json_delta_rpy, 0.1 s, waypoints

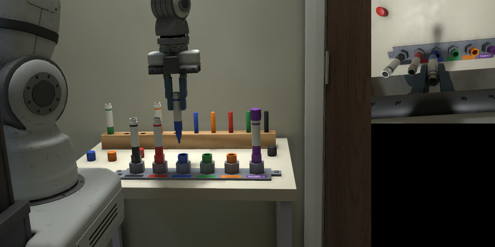R 405 -182 164, 0 0 -100, -1 -100 0, 18. Base. Camera -590 -374 353, 96 17 -23, 16 -99 -5

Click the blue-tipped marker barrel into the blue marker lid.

{"arm": {"position": {"x": -13.3, "y": -9.4, "z": -10.7}, "rotation": {"roll": -0.1, "pitch": 0.0, "yaw": 0.0}, "grip": 0.09}, "base": {"forward": -0.1, "left": 0.0, "turn_left": 0.0}}
